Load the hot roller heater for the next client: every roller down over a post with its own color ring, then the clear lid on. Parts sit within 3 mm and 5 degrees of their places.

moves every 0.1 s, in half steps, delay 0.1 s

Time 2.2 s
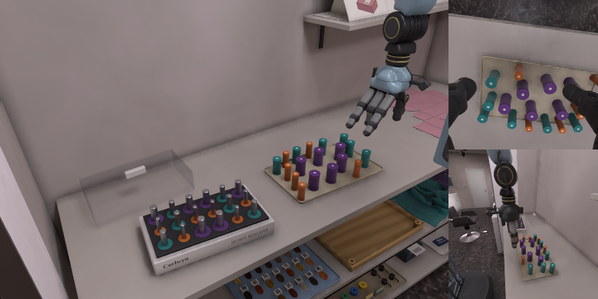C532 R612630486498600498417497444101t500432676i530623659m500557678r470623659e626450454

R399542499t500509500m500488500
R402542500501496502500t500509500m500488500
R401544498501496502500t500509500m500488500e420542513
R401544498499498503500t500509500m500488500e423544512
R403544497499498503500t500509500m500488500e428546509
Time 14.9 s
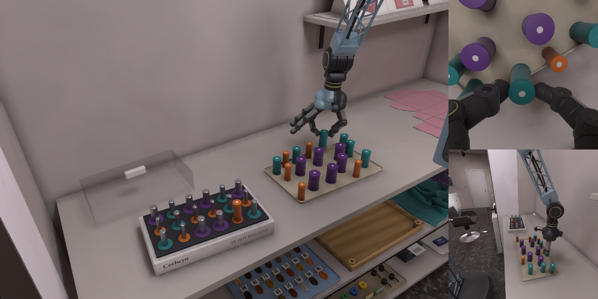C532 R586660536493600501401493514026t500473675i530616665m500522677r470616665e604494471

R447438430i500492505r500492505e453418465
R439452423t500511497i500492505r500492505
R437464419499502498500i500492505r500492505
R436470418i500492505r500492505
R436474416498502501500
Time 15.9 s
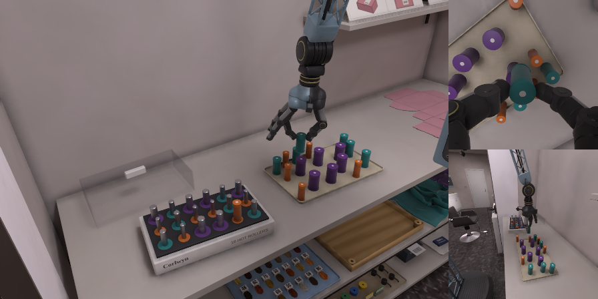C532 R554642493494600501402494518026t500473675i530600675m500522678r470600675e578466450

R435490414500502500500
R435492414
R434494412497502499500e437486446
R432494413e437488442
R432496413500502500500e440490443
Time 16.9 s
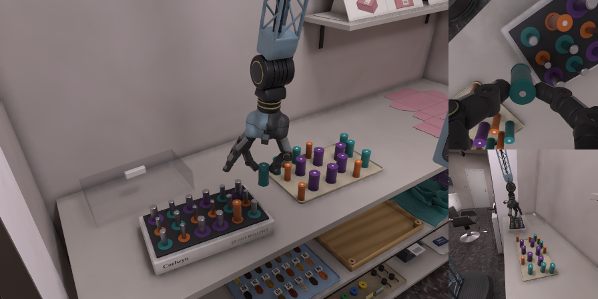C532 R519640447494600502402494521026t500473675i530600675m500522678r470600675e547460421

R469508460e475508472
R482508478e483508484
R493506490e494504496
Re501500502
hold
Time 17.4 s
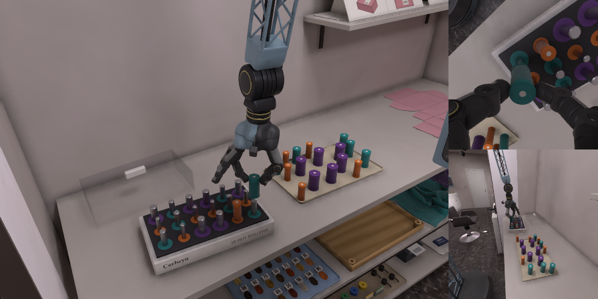C532 R515642441494600501403494522026t500473675i530600675m500522678r470600675e543462416

hold
R498510501499500498500
R497522504
R497528504499500498500
R501528502
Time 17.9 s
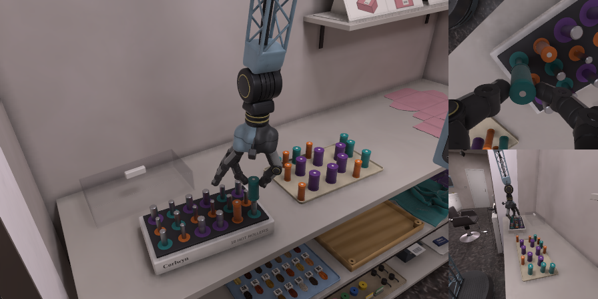C532 R514646441495600500403495522026t500473675i530600675m500522678r470600675e541465417

R500534500
R500540500
R500546500
R500542500
R501534502
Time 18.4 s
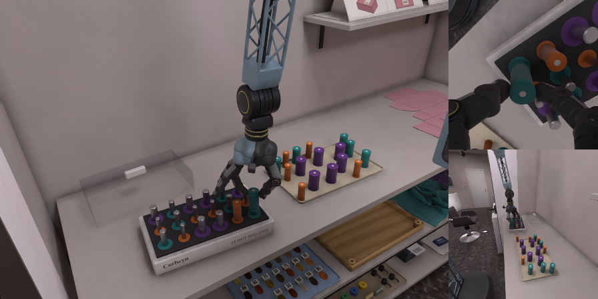C532 R514657441496600500403496522026t500473675i530600675m500522678r470600675e539475421

R501522502
R501512502
hold
hold
Rt500508497m500488496
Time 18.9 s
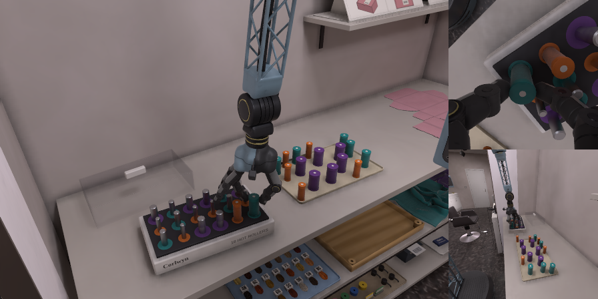C532 R515660441495600500403495522026t500473675i530600675m500522678r470600675e538478422

R500504500t500503499m500496499
R500502500t500499500m500501500
hold
R500500500t500499500m500501500
R500496500t500499500
R500482500t500497500m500503500
R503468505t500494500i500508495m500506500r500508495
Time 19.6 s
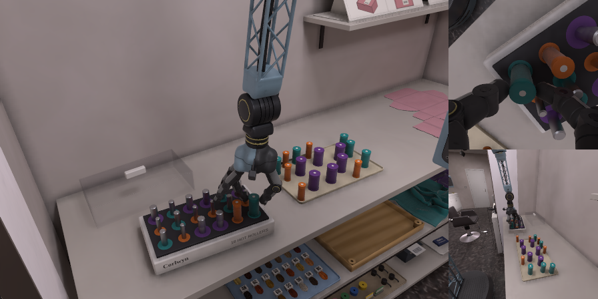C532 R514659442495600500403495522031t500471675i530600675m500525678r470600675e539476422

R517464525i500514491r500514491
R533470548t500501500i500518487m500501500r500518487
R548482574i500514490r500514490
R557490588t500504500i500512491r500512491
R563498589
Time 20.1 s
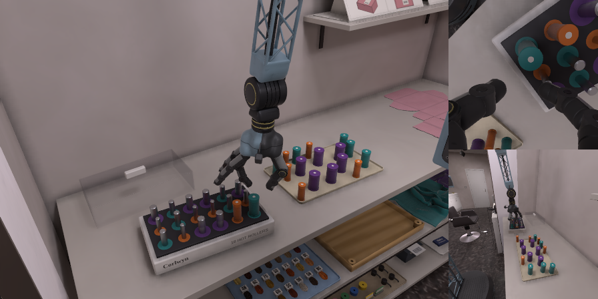C532 R522652454495600501403495522036t500469675i530618662m500528678r470618662e548471430

R561500590i500504496r500504496
R561502590
R562504592i500501499r500501499
R562504592i500505496r500505496
R559506591i500505496r500505496
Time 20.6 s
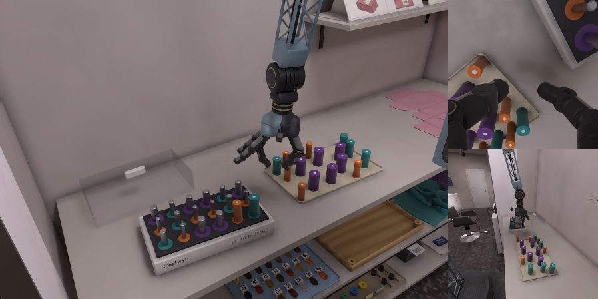C532 R538653478495600500403495522034t500470675i530621661m500528678r470620661e564474446

R558508589501500502500
R560510589e551524544
R561510590e549526540
R559512591
R558514589503500501500
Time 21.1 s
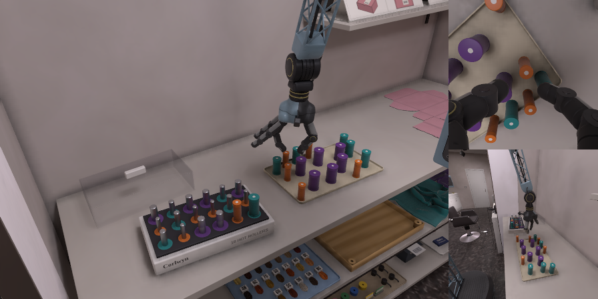C532 R554655502495600500403495522034t500470675i530623658m500528678r470623658e578482458

R560516589
R560520589
R556522586
R548526574
R541526560
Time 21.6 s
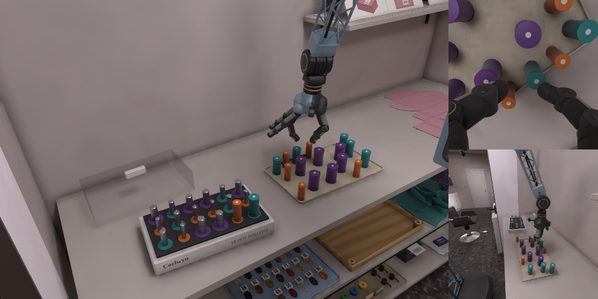C532 R569661526494600500403494522034t500470675i530623658m500528678r470623658e591494467

R527524540
R515520526
R507512510
hold
hold
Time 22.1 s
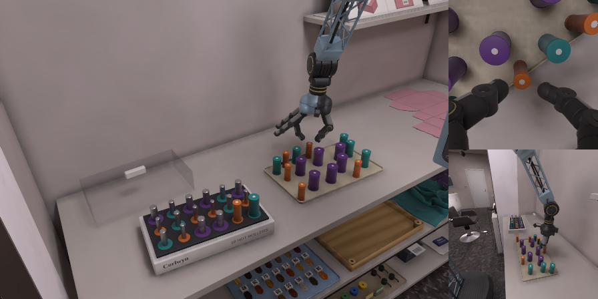C532 R574666534494600501403494522034t500470675i530623658m500528678r470623658e594500470

hold
R498518501
R498534501
R500538500e496534504
R499528503501502502500t500501500m500499500e496524502
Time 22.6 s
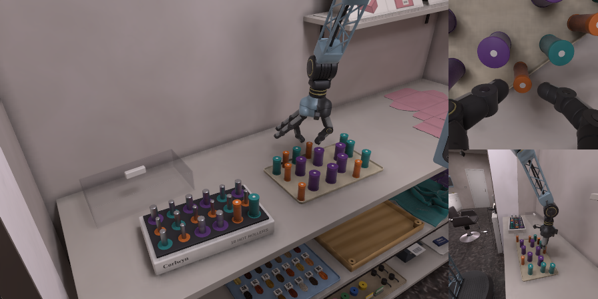C532 R574670534494600501403494522034t500470675i530623658m500528678r470623658e594505471

R499518498t500504500m500495500
hold
R500502500t500504500m500495500
Rt500504500m500495500
Rt500504500m500495500
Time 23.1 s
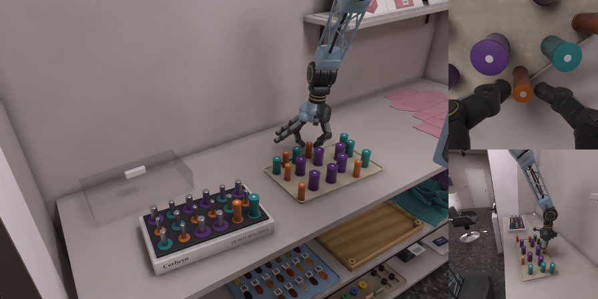C532 R574674534493600501403493523025t500474675i530623658m500523678r470623658e594508471

R500496500t500504500m500495500
R500486500t500501500m500497499
R500470500t500505498i500499501m500491496r500499501
R498448496t500509497i500495504m500484494r500495504
R493432490t500511496i500491507m500484493r500491507
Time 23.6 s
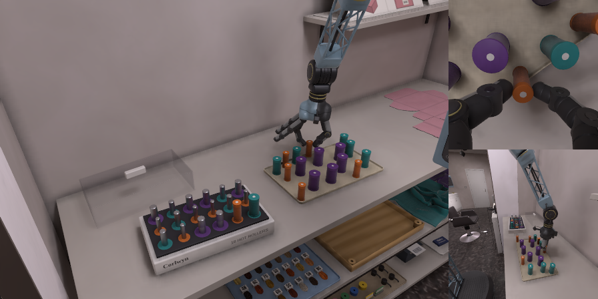C532 R574669534493600501403493523020t500476676i530623659m500519678r470623659e594502470

R473426473t500511496i500491507m500483494r500491507
R452430453i500492506m500484494r500492506
R436442436i500492505r500492505
R430454428i500492505r500492505
R429464426i500492505r500492505
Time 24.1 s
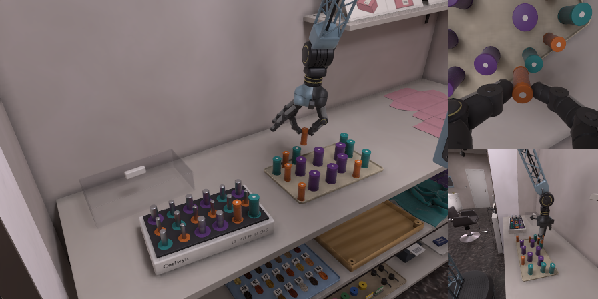C532 R563652523493600502403493523019t500477675i530609669m500519677r470609669e586483462

R427468425i500492505r500492505
R426472423i500492504r500492504e437460451
R425476421
R425478421
R426480423i500496502r500496502
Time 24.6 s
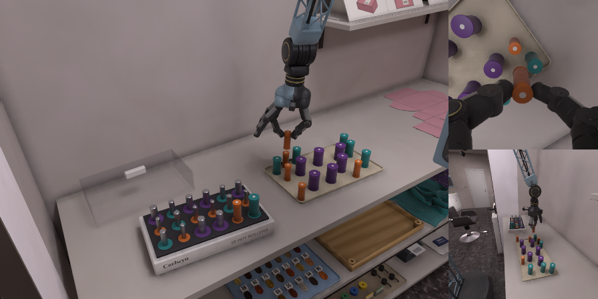C532 R544644502493600502403493523019t500477675i530599675m500519677r470599675e570472449

R426482423
R426486423
R425486421
R425486421
R425488421
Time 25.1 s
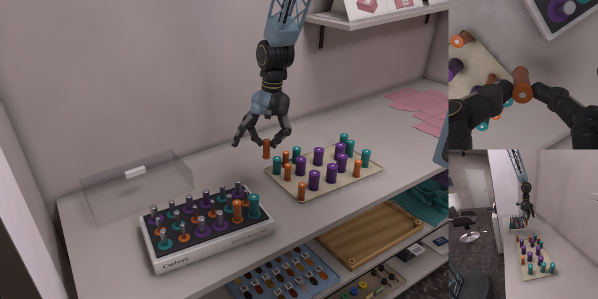C532 R524640481493600502403493523019t500477675i530595676m500519677r470595676e556466434

R423490422
R423492422e444492432
R425492421
R425492421
R425494421
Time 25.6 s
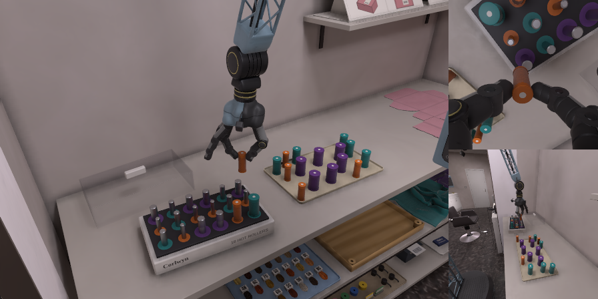C532 R503637460494600502403493523019t500477675i530595676m500519677r470595676e542465417

R425498421
R425500421500498500500
R425500421
R425502421
R425506421e456520426
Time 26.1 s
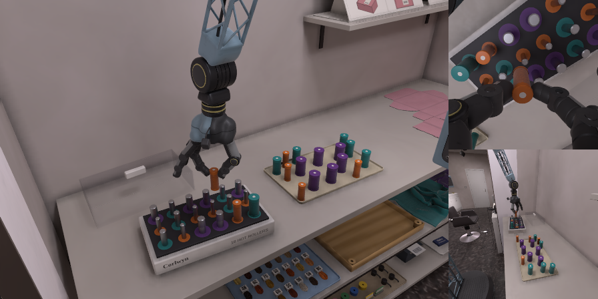C532 R483637439494600502403494522019t500477675i530595676m500519677r470595676e530467398

R426510423
R437514433
R451516446
R468518467
R482516482
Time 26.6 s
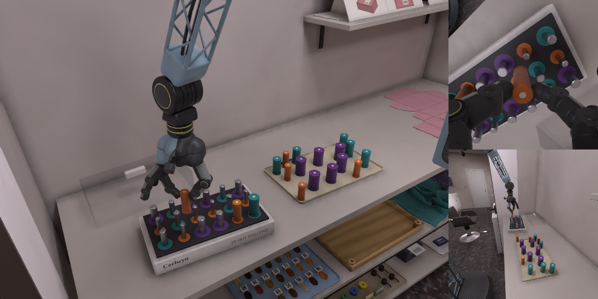C532 R467640421494600502403494522019t500477675i530595676m500519677r470595676e521473384

R492508493
R499502498
hold
hold
hold
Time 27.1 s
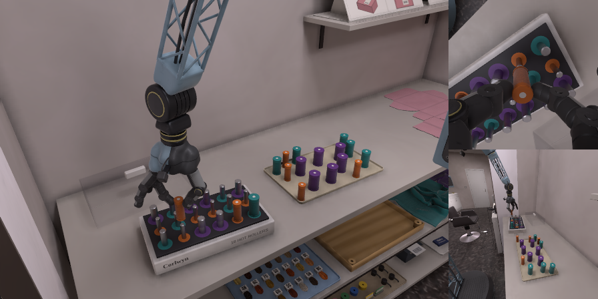C532 R465642420494600502403493522019t500477675i530595676m500519677r470595676e521474384

R499514503499500498500
R498526505
R499530503
R498528501
R502534499
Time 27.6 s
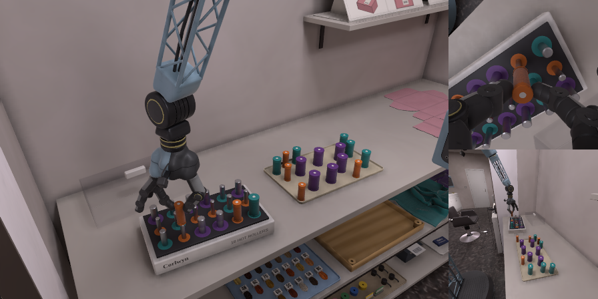C532 R465648420495600501403495522019t500477675i530595676m500519677r470595676e519480385

R500540500
R500544500
R500542500
R500534500
R501524502
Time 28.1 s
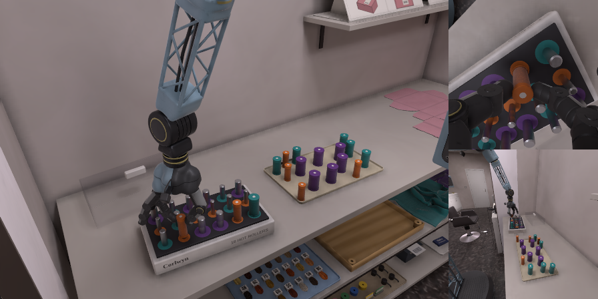C532 R465659420495600501403495522019t500477675i530595676m500519677r470595676e516489387

R501512502
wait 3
Rt500506498m500492497
Rt500500501m500499500
Rt500499500m500501500
hold
Rt500499500m500501500
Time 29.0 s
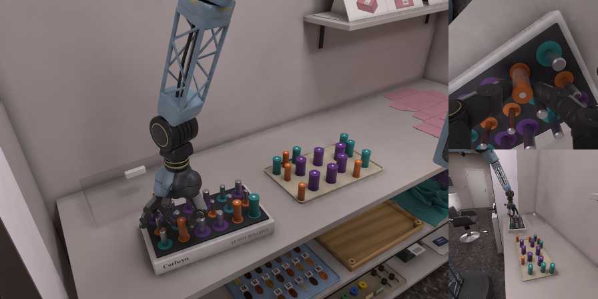C532 R465660420495600501403494522022t500475676i530595676m500520678r470595676e516490388

R500496500m500501500
R500480500t500495500m500505500
R504466504t500495499m500504500
R521464525
R543470550t500499500i500514492m500502500r500514492e521468534
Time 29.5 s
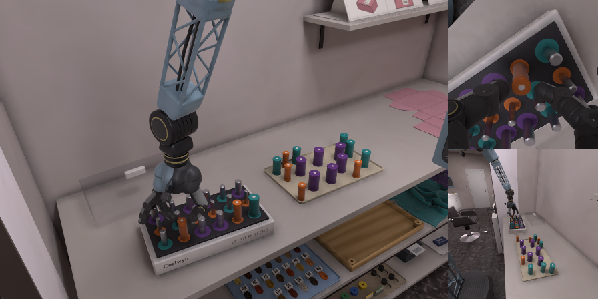C532 R466655422494600502403494522031t500471675i530595676m500525678r470595676e518485389

R561482572t500497500i500522487m500505500r500522487e529476557
R571490583t500497501i500523485m500506500r500523486e537480573
R575498588i500516489r500516489e540488581
R575500588i500510492r500509492e542492580
R575500588r500505495e544496579
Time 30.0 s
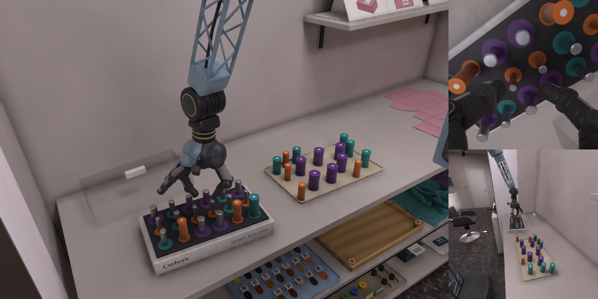C532 R484653444494600501403494522039t500468676i530622659m500530678r470621660e528480407

R575502588t500499500i500502498r500503497e547496577
R575504588i500503497r500503497e548500574
R576506589i500504496r500503497e550504573
R575508588r500503497e551508571
R575508588i500505496r500503497e555508569
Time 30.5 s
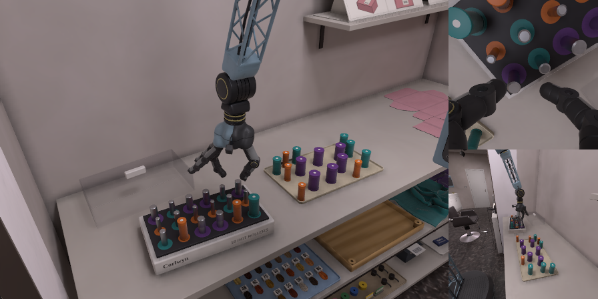C532 R504654467494600501403494522040t500467676i530621660m500531678r470618663e541480428

R575510588r500507494e555512566
R575512588i500503497e557516565
R574514586e558518563
R572516587501500502500e556522559
R574520586
